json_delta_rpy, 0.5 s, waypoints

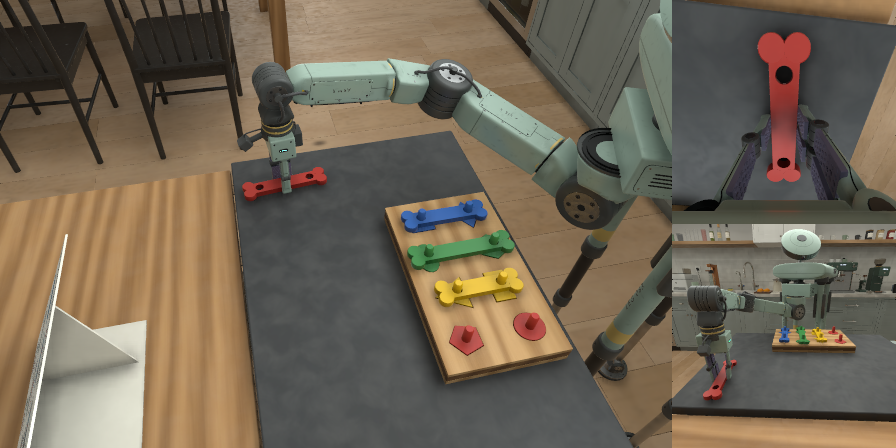R 861 1 23, 0 0 -100, 50 -87 0, 30. Base. Camera 555 789 822, 15 -64 -75, -98 -22 -1

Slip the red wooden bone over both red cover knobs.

{"arm": {"position": {"x": -40.7, "y": 26.5, "z": 78.3}, "rotation": {"roll": 0.0, "pitch": -0.1, "yaw": 0.0}, "grip": 0.18}, "base": {"forward": 0.2, "left": 0.3, "turn_left": 0.0}}
